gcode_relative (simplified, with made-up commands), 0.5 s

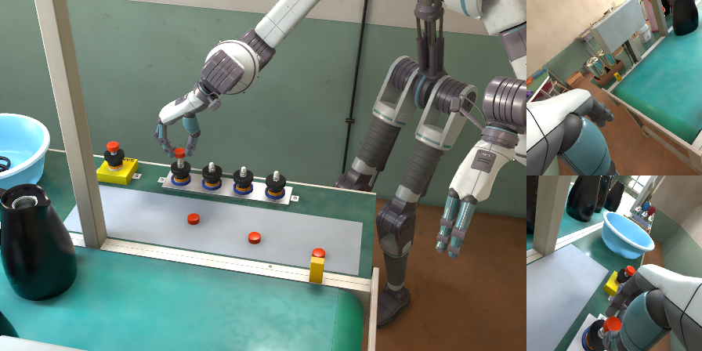R 692 -192 113, 0 1 -100, 69 -72 -1, 23, tips 21 36 153, 34 77 155, 9 80 155. L 517 522 251, 0 0 -100, -94 -34 0, 119, tips 21 14 152, 30 -130 154, 6 -130 154. Base. Camera 1368 933 992, -53 -61 -59, -77 64 3

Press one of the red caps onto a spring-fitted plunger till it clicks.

T1 G91 G1 X1.2 Y0.9 Z-12.8 A0.0 B0.0 C0.0 S8.1
